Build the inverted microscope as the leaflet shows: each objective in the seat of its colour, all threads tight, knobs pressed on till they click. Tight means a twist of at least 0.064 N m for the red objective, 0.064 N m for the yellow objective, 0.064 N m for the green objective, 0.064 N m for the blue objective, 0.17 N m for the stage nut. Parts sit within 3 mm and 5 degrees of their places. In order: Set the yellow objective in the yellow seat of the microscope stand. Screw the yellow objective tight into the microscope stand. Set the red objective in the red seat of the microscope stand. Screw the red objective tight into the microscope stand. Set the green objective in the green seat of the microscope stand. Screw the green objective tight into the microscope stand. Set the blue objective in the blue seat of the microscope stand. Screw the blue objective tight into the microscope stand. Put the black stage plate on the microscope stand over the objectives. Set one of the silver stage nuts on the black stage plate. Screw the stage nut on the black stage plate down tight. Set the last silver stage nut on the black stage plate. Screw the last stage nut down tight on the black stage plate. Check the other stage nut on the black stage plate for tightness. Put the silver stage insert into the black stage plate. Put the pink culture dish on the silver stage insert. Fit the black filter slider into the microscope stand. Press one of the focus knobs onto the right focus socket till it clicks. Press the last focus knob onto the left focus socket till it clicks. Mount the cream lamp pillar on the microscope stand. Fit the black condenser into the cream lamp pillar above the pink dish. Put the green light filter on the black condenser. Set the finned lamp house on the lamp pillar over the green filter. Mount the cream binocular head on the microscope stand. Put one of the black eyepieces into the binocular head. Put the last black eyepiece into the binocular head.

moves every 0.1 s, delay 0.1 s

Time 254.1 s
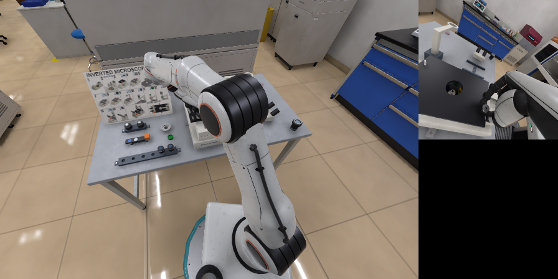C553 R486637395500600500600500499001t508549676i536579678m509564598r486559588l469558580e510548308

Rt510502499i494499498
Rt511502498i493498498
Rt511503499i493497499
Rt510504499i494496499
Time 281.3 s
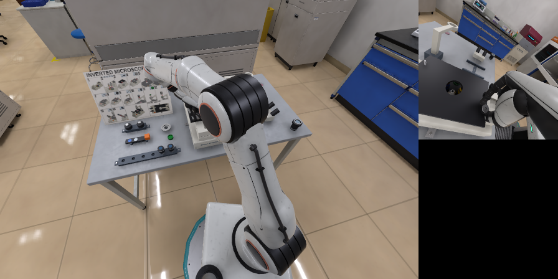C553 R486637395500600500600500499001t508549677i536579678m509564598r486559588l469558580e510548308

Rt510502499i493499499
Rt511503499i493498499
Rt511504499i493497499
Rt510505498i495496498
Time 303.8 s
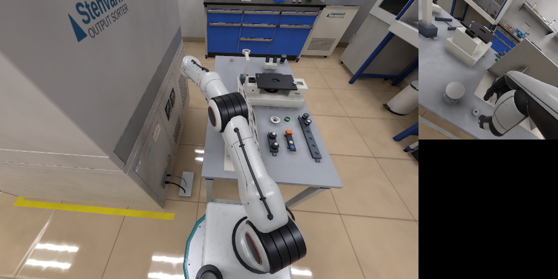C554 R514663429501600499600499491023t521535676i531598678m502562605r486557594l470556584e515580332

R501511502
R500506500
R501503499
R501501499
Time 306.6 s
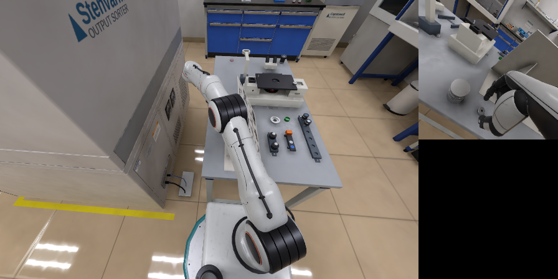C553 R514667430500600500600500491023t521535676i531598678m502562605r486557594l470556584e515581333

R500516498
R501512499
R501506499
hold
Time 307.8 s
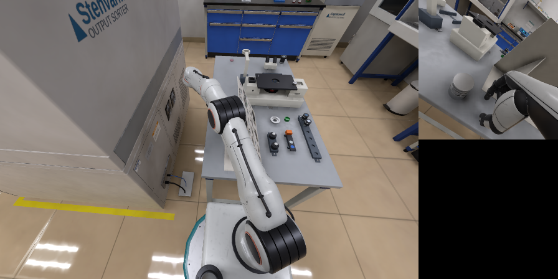C553 R514674430500600499600500492019t522541676i530602678m502562605r486557594l470556584e515584334

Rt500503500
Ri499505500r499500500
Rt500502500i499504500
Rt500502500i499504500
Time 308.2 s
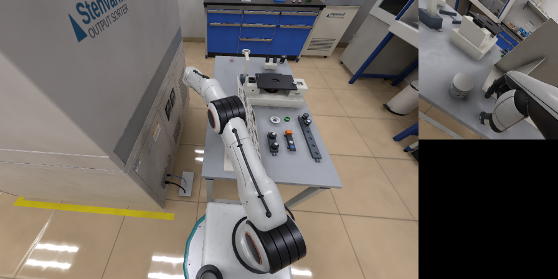C553 R514674430500600499600500492019t522544676i530608678m501562605r485557594l470556584e515584334

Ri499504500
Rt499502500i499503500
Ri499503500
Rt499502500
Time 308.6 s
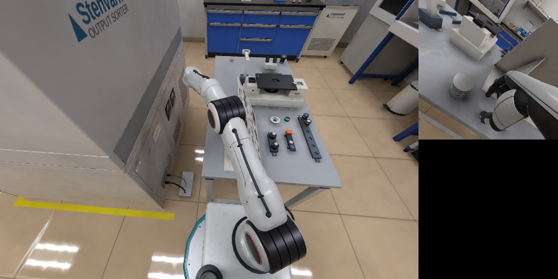C553 R514674430500600499600500492019t521547676i528614678m501562605r485557594l470556584e515584334

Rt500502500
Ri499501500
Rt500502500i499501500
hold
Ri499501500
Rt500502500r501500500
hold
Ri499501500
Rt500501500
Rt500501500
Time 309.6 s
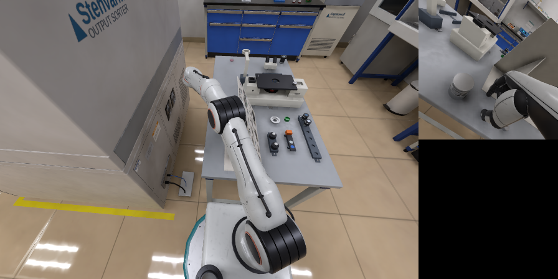C553 R514674430500600499600500492016t522552676i526617678m501562605r486557594l470556584e515584334

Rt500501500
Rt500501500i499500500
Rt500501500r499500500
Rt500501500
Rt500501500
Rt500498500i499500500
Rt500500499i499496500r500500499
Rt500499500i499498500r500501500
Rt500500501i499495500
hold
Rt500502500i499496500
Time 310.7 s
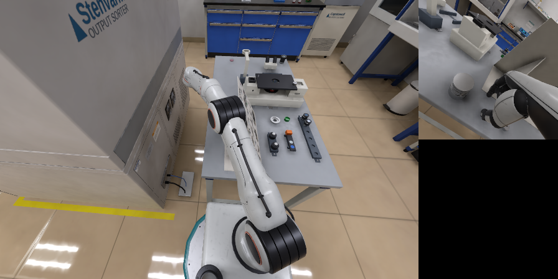C553 R514674430500600499600500492014t522552677i525614678m501561605r485557594l470556584e515584334

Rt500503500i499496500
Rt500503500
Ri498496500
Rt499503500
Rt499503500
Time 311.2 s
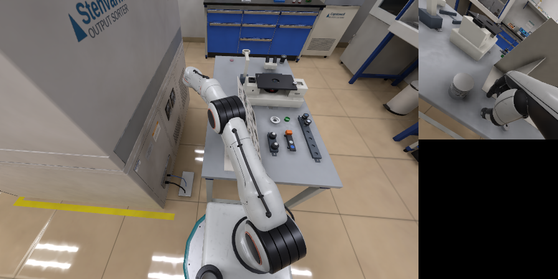C553 R514674430500600499600500492010t522556677i525613678m501561604r485557594l470556584e515584334

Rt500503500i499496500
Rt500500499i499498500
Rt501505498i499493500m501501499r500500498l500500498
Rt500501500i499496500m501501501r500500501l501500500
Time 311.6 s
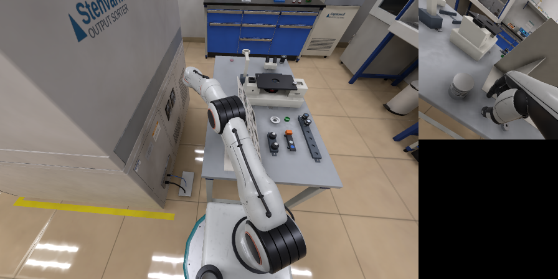C553 R514674430500600499600500492006t521559676i524613678m501561604r485557593l469556584e515584334

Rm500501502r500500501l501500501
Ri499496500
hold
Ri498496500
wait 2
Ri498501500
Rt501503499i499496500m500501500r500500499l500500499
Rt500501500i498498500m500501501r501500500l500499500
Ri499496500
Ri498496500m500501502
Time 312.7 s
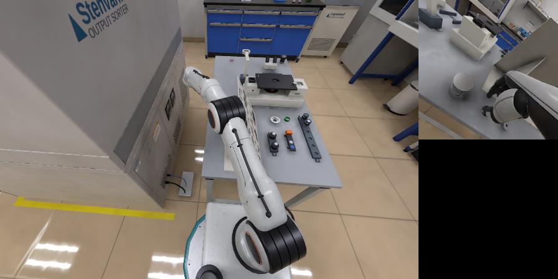C553 R514674430500600499600500492005t522560677i524613678m502560604r485557594l470555585e515584334

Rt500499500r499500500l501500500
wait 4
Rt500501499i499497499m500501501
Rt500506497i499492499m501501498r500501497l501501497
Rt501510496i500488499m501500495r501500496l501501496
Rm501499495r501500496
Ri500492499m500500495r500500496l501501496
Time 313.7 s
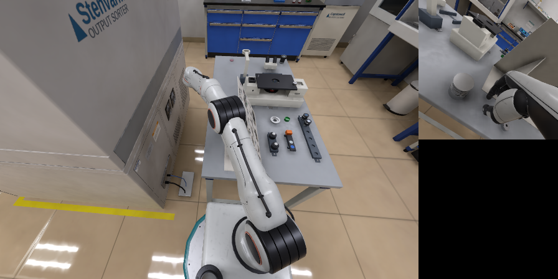C553 R514674430500600499600500492000t522568673i524604677m503560599r486557590l470556581e515584334

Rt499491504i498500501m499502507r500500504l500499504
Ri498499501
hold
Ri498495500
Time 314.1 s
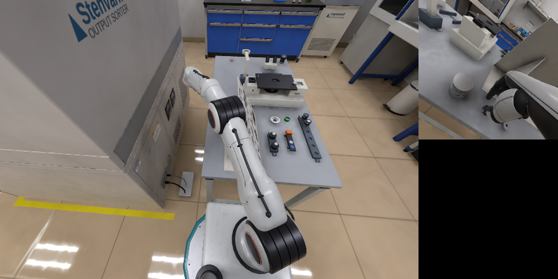C553 R514674430500600499600500492002t521560677i524607679m502559602r486557594l469555585e515584334

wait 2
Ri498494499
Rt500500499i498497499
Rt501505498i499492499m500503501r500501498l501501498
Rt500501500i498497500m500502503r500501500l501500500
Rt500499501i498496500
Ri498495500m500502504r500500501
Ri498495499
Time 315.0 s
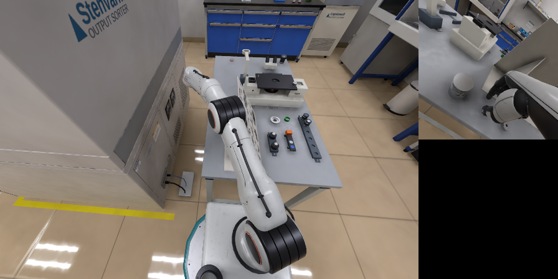C553 R514674430500600499600500492002t521560677i524607678m502560603r486557594l470555585e515584334

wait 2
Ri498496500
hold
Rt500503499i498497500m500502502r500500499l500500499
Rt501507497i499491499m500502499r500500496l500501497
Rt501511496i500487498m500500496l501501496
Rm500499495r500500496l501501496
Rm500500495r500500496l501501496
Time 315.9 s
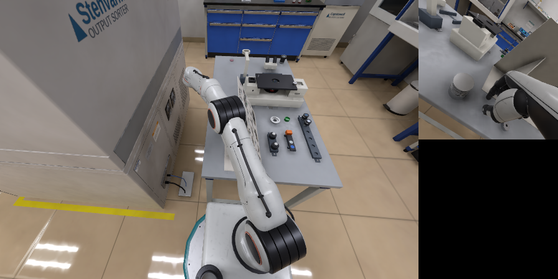C553 R514674430500600499600500492000t522568674i524601677m502559599r486557590l470556581e515584334

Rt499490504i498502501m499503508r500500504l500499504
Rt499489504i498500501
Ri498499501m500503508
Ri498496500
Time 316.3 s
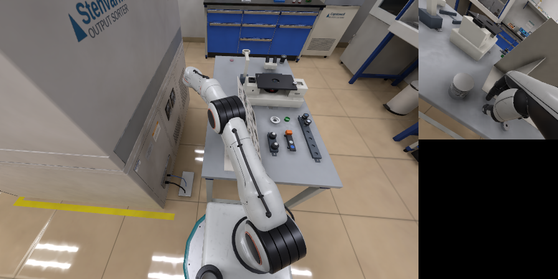C553 R514674430500600499600500492000t521561676i524605678m501559601r486557593l469555584e515584334

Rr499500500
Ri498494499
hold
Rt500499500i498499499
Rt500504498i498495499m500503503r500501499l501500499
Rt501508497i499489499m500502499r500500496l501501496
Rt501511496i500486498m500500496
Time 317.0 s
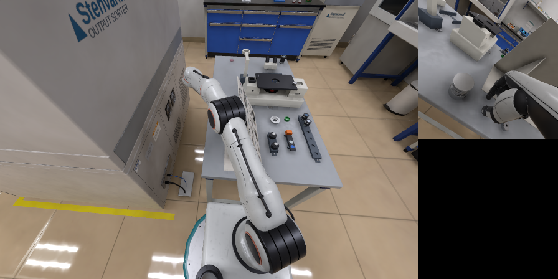C553 R514674430500600499600500492000t522564675i524605678m502560601r485557592l469556583e515584334

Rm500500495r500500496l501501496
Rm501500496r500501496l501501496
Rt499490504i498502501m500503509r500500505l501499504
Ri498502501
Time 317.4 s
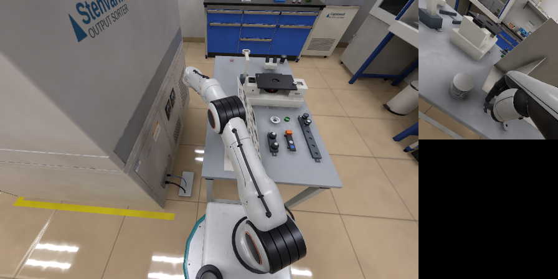C553 R514674430500600499600500492000t522569674i524597677m502559597r485557589l470557580e515584334

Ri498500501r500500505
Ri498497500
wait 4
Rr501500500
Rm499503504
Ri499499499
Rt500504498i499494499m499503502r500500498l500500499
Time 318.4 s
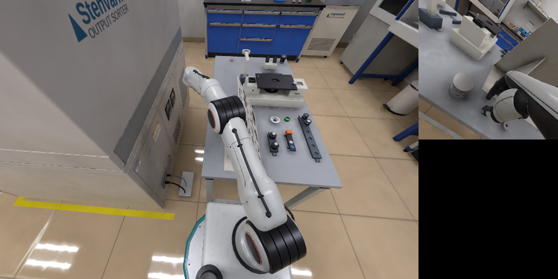C553 R514674430500600499600500492001t522560677i525606678m501560602r486557594l470555584e515584334

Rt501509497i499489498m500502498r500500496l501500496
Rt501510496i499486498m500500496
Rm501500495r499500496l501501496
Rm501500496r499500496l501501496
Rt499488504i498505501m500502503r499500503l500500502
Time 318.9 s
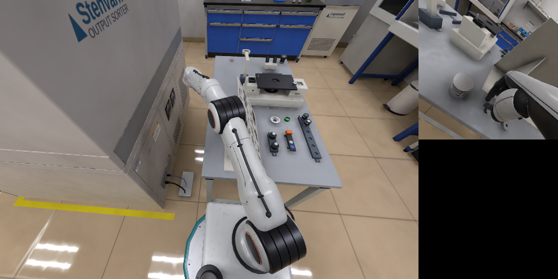C553 R514674430500600499600500492000t523570673i524597677m502559597r486557589l470556580e515584334

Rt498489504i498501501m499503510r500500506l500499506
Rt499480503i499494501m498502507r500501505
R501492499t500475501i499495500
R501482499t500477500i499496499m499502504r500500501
